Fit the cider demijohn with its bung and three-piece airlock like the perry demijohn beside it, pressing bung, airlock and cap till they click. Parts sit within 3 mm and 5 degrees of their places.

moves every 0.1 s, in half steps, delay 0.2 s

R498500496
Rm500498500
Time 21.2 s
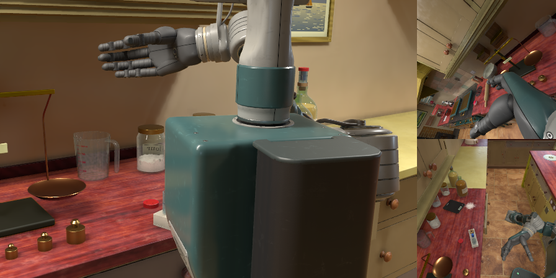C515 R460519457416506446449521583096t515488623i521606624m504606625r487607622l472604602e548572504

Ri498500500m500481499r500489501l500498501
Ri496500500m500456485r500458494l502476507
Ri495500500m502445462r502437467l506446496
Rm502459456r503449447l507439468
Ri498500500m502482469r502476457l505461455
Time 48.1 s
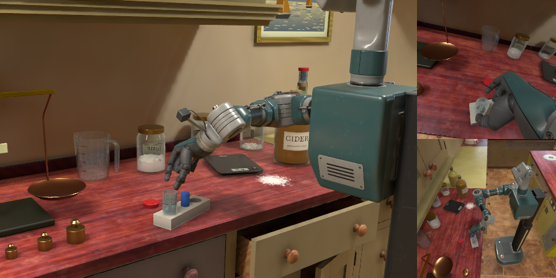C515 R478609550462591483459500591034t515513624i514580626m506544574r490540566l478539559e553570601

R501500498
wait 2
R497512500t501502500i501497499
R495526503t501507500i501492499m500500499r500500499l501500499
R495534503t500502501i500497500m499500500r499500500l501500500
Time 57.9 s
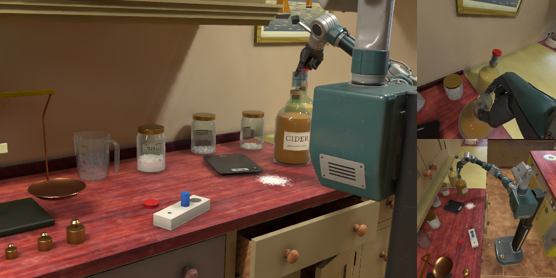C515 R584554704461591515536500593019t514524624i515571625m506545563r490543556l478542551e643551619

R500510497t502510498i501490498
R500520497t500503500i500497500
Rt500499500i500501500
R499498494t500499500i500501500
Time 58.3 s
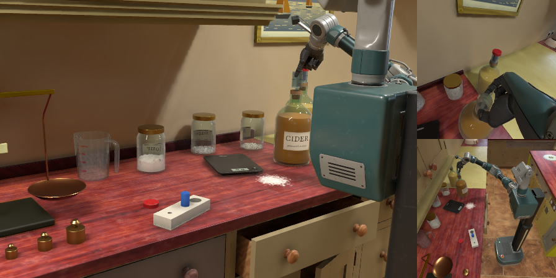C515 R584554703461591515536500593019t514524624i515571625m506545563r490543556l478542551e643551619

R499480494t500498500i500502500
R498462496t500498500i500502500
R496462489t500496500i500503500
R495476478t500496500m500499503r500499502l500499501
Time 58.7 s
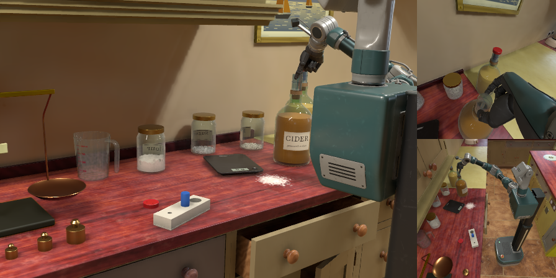C515 R584554703461591515536500593023t514521624i515574625m506545563r490543556l478542551e642550620

R490492468i500502500m500499507r500496504l501497503
R489498466t501498500m500499509r500499505l501498505
R491506472i500501500r500499503
R495510481i500501500m500500505r500501504l500500502
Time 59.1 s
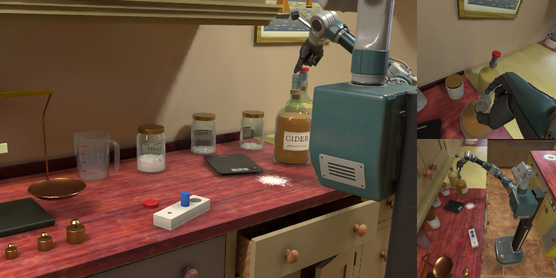C515 R582550700461591515536500593027t514518624i515576625m506544566r490542558l478540552e642550620

R496518489t500499500r500501503l500500502
R498524496r500501503
R500526497r500500502l500500502
R501526496
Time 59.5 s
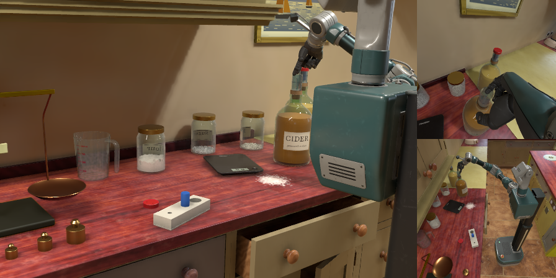C515 R581552696461591515536500593029t515517624i515577625m506543573r490541563l478539556e644551619

R501526496r500499501l501500502
R500536497r500499501
R499540502
R499544502i497499501r500499501
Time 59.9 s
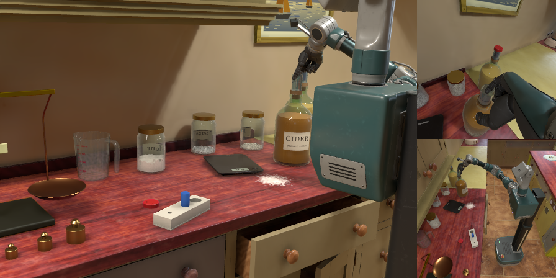C515 R581556696460590517536499593030t515516624i517578625m506543574r490541565l478539558e647553618

Ri497499501
R495540503
R495524503
R495506503i496498501
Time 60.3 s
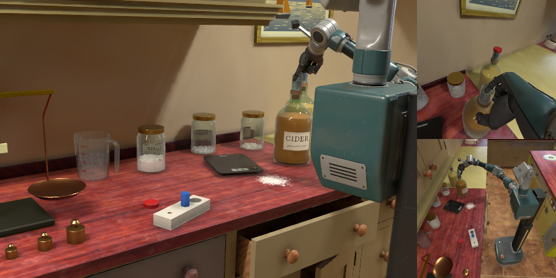C515 R581556696459589519536496593030t515516624i518579625m506543574r490540566l479539559e648553617

R496500502
R497498497i496500501e493490502
R498498493
Ri497502500
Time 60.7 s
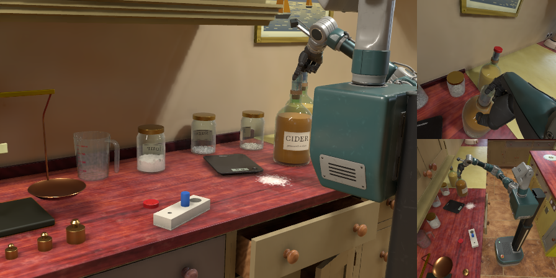C515 R581556697460590517536498593029t515516624i515576626m506543574r490540566l479539559e646553618

hold
Ri499501499
R501498496t500502500i501496499
R501478496i502493499
R502458491t501512499i503484498m500500499r500500498l500500499
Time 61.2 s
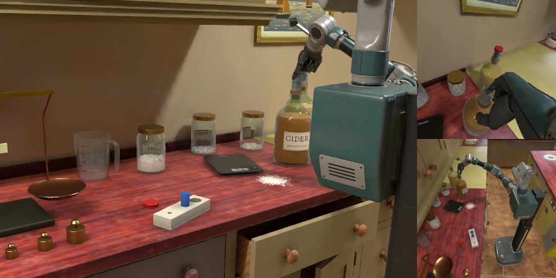C515 R581555696460591515536500593030t515516624i513578626m506543574r490540566l479539559e646552618

R501464470t502524495i504475494m500500497r500500497l500500497
R504486447t502528492i503474491m500500497r500500497
R508512424t499493501i498512502m500500502r500500502l500500501
R507530405500498500500m500500502r500500502l500500502
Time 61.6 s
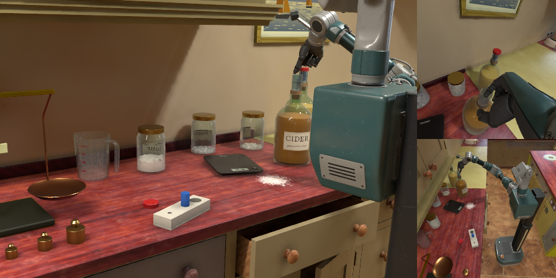C515 R581550695461591515536500593010t516527623i517561623m506543573r490540564l479539558e645550619

R498540398501494498500i498520505m500500502
R483540397500488500500m500500501r500500501l500500501
R467540401500486500500
R456538405498486499500
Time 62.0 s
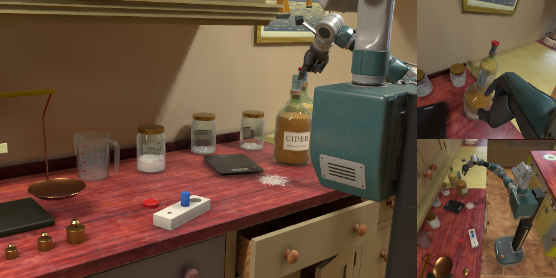C515 R582555677461591515534500594020t515523624i515572625m506543573r490540565l479539559e656553613

R445538409498486499500
R438536411500484500500
R435534414500486500500e481500511
R434532416500486500500e471498517
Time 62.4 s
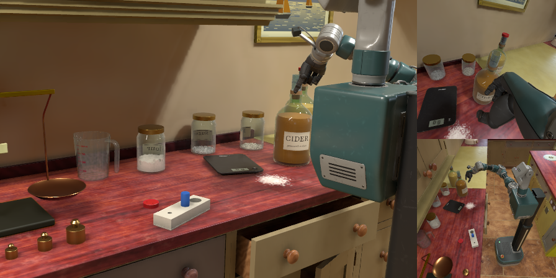C515 R573563657460591511525500597023t515520624i515573625m506543574r490540566l478539560e659554611

R431530416500486500500e461498523
R427530418499486502500
R426530420497486500500
R426532420498486499500
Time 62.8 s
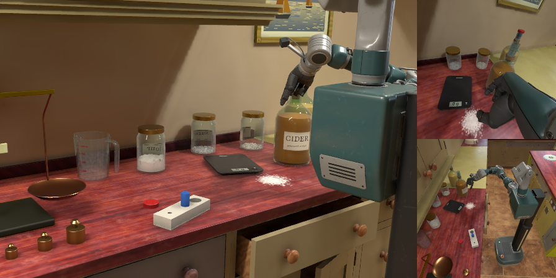C515 R559571639459591507515499599023t515520624i515573625m506543574r490540566l478539560e652554615

R426530420500486500500
R427530418500486500500
R427530418500486500500e414508523
R426530420500486500500
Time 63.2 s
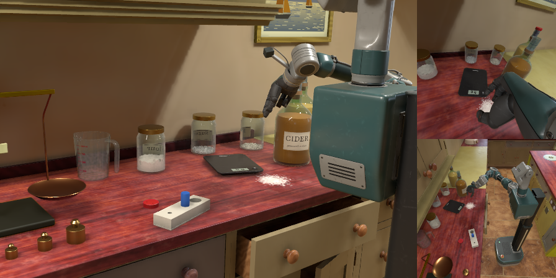C515 R544577623458591502505500600023t515520624i515573625m506543574r490540566l478539560e636556622

R428528421500486500500
R427530418499486502500
R427530418499486502500e402514498
R427530418500486500500e399500491
